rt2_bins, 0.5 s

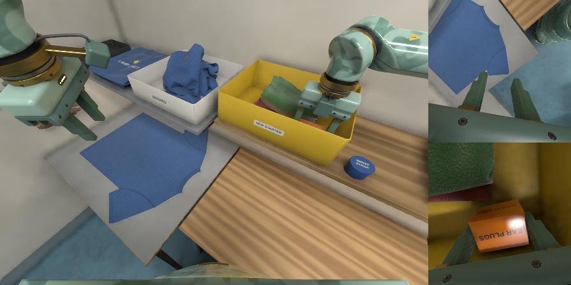R 432 -261 506, 0 0 -100, -56 -83 0, 69. L 340 234 607, 21 1 -98, -98 0 -21, 36. Base. Head 0 48. Camera 98 0 826, 67 0 -74, 0 -100 0

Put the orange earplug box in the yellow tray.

0 128 129 121 128 128 128 100 128 128 128 128 128 128 171 128 128 128 128 128
